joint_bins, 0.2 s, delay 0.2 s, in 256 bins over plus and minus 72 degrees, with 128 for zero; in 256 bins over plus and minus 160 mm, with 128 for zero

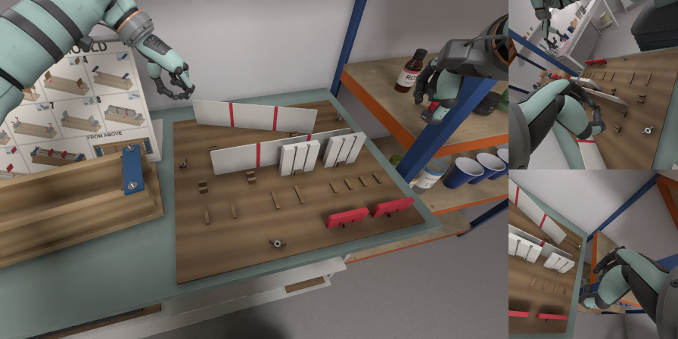R joints 100 90 -61 126 114 -103 103, 466 -260 252, 0 0 -100, 99 -17 0, 15, tips 14 20 90, 14 59 91, 5 37 62. L joints 93 49 -54 59 158 -116 -30, 579 158 204, 0 0 -100, 25 97 0, 6, tips 15 -25 90, 15 -50 91, 6 -38 52. Torso joints 210. Base. Head 0 40. Camera 164 2 467, 65 0 -76, 0 -100 0

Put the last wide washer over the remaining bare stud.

128 128 128 128 128 128 128 48 128 128 128 128 128 128 128 128 128 128 128 128 128 128 128 128 0 128 128 128 128 128 128 128 128 128 128 125 138 140 128 128
